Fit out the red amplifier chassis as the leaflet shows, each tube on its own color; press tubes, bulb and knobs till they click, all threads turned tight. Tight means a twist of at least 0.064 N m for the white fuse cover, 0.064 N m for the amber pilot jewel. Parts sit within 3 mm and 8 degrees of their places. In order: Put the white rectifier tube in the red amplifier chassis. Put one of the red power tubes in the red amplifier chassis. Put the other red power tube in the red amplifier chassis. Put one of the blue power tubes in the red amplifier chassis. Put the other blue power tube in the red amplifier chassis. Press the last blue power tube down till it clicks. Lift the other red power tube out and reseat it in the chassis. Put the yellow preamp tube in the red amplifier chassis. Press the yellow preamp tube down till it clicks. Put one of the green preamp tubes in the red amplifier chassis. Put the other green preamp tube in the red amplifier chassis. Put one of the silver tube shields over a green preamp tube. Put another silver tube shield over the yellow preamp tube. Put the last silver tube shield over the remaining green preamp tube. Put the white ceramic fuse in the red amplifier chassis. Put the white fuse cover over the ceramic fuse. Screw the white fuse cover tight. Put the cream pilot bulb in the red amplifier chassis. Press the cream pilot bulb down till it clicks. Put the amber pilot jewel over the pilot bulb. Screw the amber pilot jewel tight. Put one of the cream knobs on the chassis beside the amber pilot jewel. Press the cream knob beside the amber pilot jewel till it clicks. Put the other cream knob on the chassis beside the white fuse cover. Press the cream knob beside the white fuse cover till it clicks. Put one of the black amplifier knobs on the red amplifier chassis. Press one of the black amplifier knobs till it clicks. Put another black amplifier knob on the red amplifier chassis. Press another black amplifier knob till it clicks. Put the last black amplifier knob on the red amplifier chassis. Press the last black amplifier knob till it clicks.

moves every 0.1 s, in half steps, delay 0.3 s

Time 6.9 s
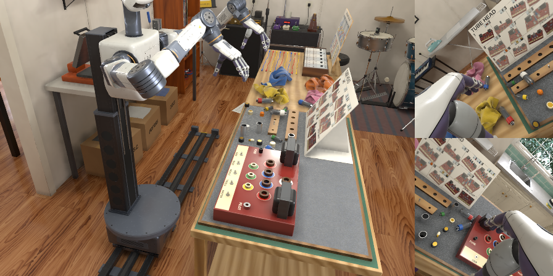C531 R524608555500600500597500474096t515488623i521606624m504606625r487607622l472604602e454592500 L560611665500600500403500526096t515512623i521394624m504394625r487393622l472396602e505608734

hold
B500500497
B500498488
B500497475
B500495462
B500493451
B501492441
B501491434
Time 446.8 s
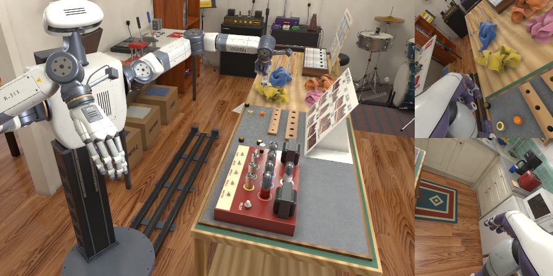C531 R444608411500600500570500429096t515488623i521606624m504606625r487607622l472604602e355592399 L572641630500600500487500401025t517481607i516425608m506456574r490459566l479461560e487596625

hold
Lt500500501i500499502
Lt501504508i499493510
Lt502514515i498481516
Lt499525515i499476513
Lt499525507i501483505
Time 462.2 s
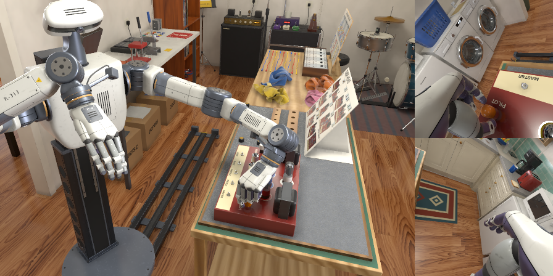C531 R443608411500600500570500429096t515488623i521606624m504606625r487607622l472604602e355592399 L535669446500600497576502565018t515476624i515430625m507457573r490459564l478461557e513624530

L498498499497404503500l500500501e517484578
L498500499499410502500
L501498498499416504500
L499500497499416504500
L500500500499414504500
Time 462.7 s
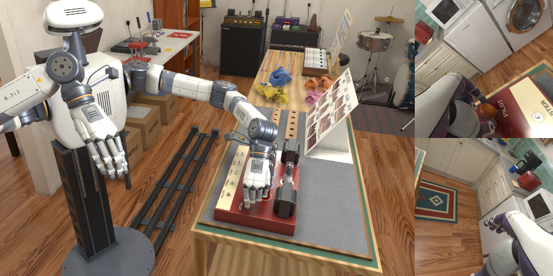C531 R444608411500600500570500429096t515488623i521606624m504606625r487607622l472604602e355592399 L535669446500600497515503599018t515476624i515430626m507457574r490460566l478461560e517624549

L500500500501410503500
L501500498501400503500
L501498498501388503500
L501500498501384503500
L500500500501382503500
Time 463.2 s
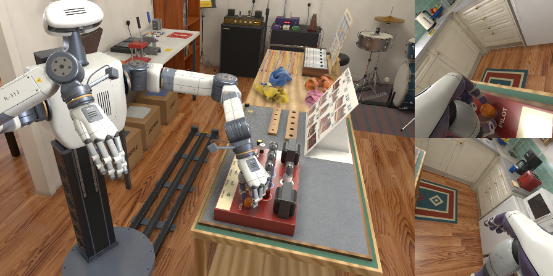C531 R444608411500600500570500429096t515488623i521606624m504606625r487607622l472604602e355592399 L535669447499600497444502583018t515476624i515430626m507457574r490460566l479461560e518620552

L500500500501382503500
L500500500502380505500e457504393
L500500500502382505500
L497500501502384505500
L495502502504392506500e438486399
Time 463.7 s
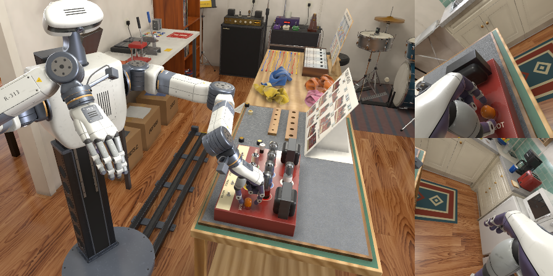C531 R444608411500600500570500429096t515488623i521606624m504606625r487607622l472604602e355592399 L535669446500600496400500498018t515476624i515430626m507457574r490460566l479461560e513622532

L495504502504402506500e435468409
L497498501501428503500
L497498501500464500500
hold
hold
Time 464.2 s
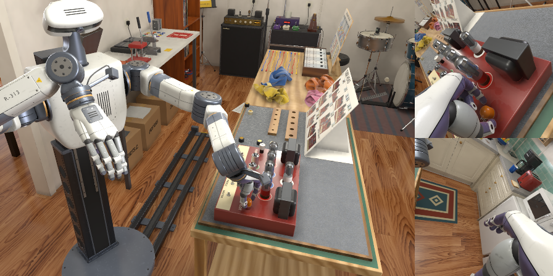C531 R444608411500600500570500429096t515488623i521606624m504606625r487607622l472604602e355592399 L535669447499600497444497417018t515476624i515430626m507457574r490460566l479461560e500619507

hold
Lt499496500i500506500
hold
Lt500496500i500506500
Lt500496500i500506500
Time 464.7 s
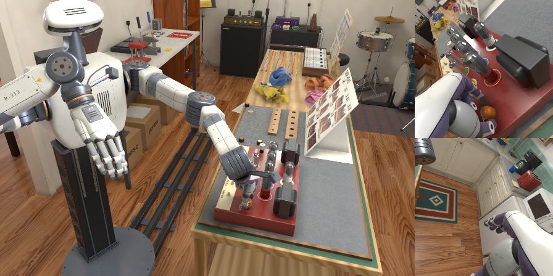C531 R444608411500600500570500429096t515488623i521606624m504606625r487607622l472604602e355592399 L535669447500600496458497409018t515476624i515430626m507457574r490460566l479461560e496618503

Lt500501500i501506500
hold
Lt501492498i501508497r500500499l500500499
Lt502484496i502513495m500500497r500500497l501500497
L501500498500508500500t502479494i503518493
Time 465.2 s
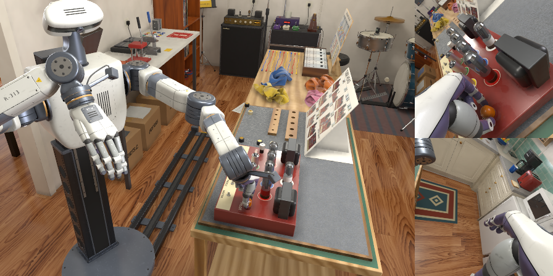C531 R443608411500600500570500429096t515488623i521606624m504606625r487607622l472604602e355592399 L535669447500600496458497409010t515472625i515438626m507457574r490460566l479461560e496618503

L501500498501542498500m500500497r500500497l501499497
L501500498501576498500m500500497r500500497e555494566
L500500500499598497500t502483495m500500497r500500497l500500498
L500500500499608497500m500500497r500500497l500500498
L500500500499614497500t501482494m500500497r500500497l500500498e556488600
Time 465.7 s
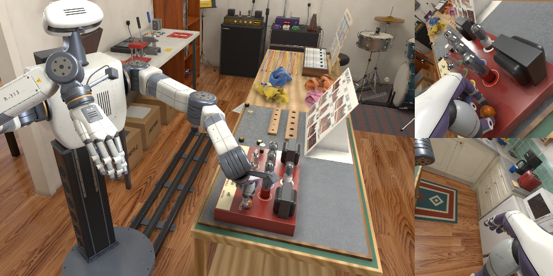C531 R443608411500600500570500429096t515488623i521606624m504606625r487607622l472604602e355592399 L535669446500600497448497414007t515470624i515439626m507457571r490460563l479461556e498618505

L500500500499616496500t501482494m500500497l500499498
L500500500499616496500m500500497r500499498l500499498e540490603
L500500500499616497500m500500497
L500500500499616497500e524494593
L500500500499614497500i503519493m500499498r499499499l500499499
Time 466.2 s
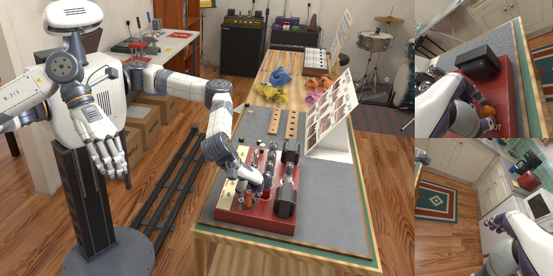C531 R443608411500600500570500429096t515488623i521606624m504606625r487607622l472604602e355592399 L535669446500600497400499491007t516470624i515439626m507456566r490460559l479460553e513616529

L500500500499604497500e510492561
L500500500498590499500
L502500501498582499500t499484495r500498499
L502500501498580499500
L502500501498580499500
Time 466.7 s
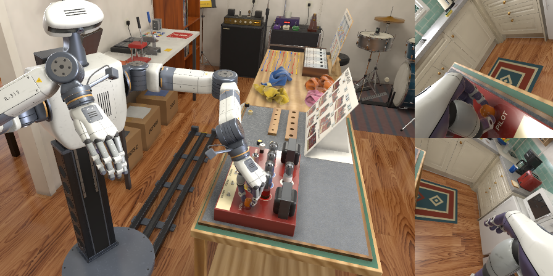C531 R444608411500600500570500429096t515488623i521606624m504606625r487607622l472604602e355593399 L535669446500600498438502578007t516469624i515439626m507455563r490459557l478459551e518614550

L502500501498582499500
L500500500499586497500e491540459
L502500501499592497500e482554436
L502500501500594500500
L500502500500594500500
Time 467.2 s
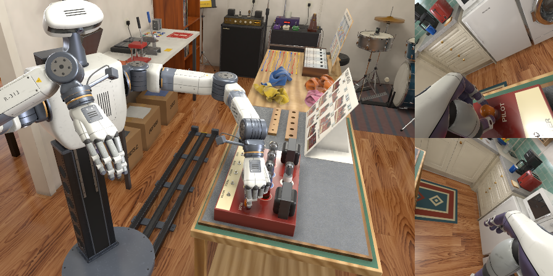C531 R443608411500600500570500429096t515488623i521606624m504606625r487607622l472604602e355593399 L535669446500600497503503600007t516469624i515438626m507455562r490457556l478458551e518618551

L500500500501590498500
L499500502501564498500
Lt499485495i504521492
hold
hold
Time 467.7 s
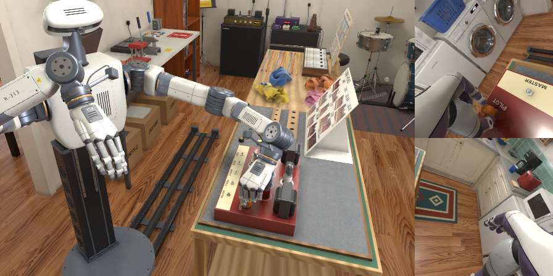C531 R443608411500600500570500429096t515488623i521606624m504606625r487607622l472604602e355592399 L535669446500600496574503567007t516469624i515438626m507455562r490457556l478458551e512624529

hold
Lt501487496i502517493
Lt500494499i500507498
Lt500501500i500499500
Lt500502500i500497500
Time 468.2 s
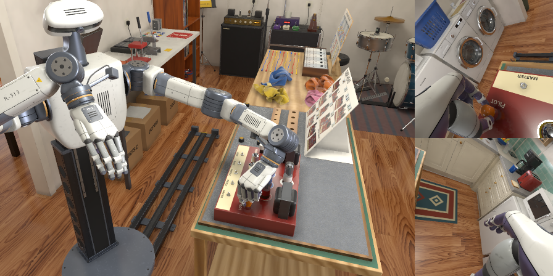C531 R444608411500600500570500429096t515488623i521606624m504606625r487607622l472604602e355592399 L534669446500600496582502558007t514469624i517439626m507455562r490457556l478458551e510623524

Lt500504500i500496500
Lt501507500i500492499m500501504r500502503l500501503
Lt501504500i500494499m500501506r500503504
Li499497500m499500506r500502506l501502506
Lm499500506
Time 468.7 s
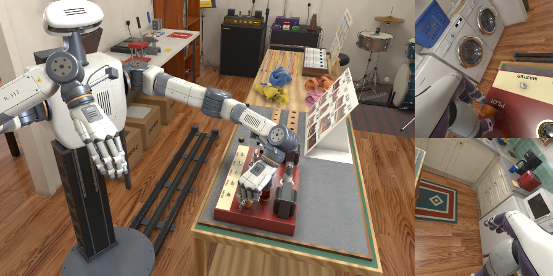C531 R444608411500600500570500429096t515488623i521606624m504606625r487607622l472604602e355592399 L535669446500600497582502558012t514472624i516435626m507455562r490457556l478458551e510623524

Lm500500506l500500503
Li500501500m500501503r500500502l500500502
L501500498500472500500m500500502r500500502
L501500498499438502500r500500502
L501500503499416504500r500500502l501500501
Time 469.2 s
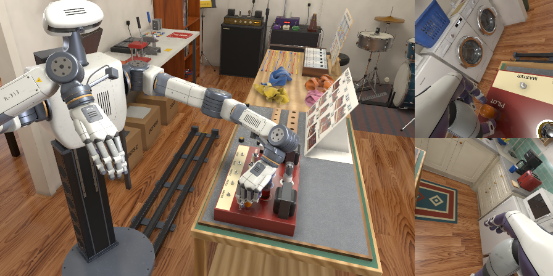C531 R443608411500600500570500429096t515488623i521606624m504606625r487607622l472604602e355592399 L535669446500600497582502558018t515476624i515429626m506457572r490460563l479461557e510623524

L501500503499408504500e527508603
L500498500499404504500
L498498499499406504500
L496498499499410504500
L498500499499412504500
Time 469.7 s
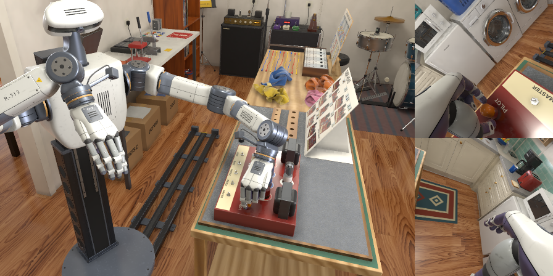C531 R444608411500600500570500429096t515488623i521606624m504606625r487607622l472604602e355592399 L535669446500600498535502594018t515476624i515430626m506457574r490460566l479461559e517626546

L500500500499412502500
L502500501499410502500
L501500498499404502500
L499500497501394504500
L501500498501386504500
